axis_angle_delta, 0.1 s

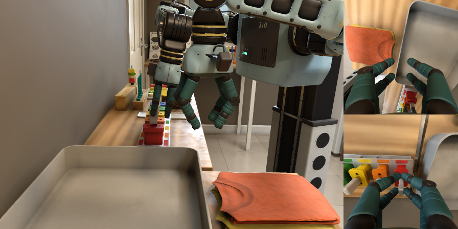R 464 89 136, 17 -6 -98, 31 95 0, 0, tips 19 -7 130, 19 8 130, -19 13 131, -19 -12 131. L 467 362 200, 0 0 -100, 99 -16 0, 25, tips 19 21 131, 19 -21 131, -19 -20 131, -19 21 131. Base. Camera 702 835 367, -32 -90 -29, -94 34 1

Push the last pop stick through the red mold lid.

right position: -0.1 0.0 0.2; rotation: 0.48 0.86 -0.18 0.1; gripper: 4.6; thumb: 0.0 -2.7 0.1; index: 0.0 2.7 0.1; middle: 0.0 2.2 0.1; ring: 0.0 -2.3 0.1
left position: 0.0 0.0 0.0; gripper: 2.5; thumb: 0.0 -0.1 0.0; index: 0.0 0.0 0.0; middle: 0.0 0.0 0.0; ring: 0.0 -0.1 -0.1
base: 0.0 0.0 0.0
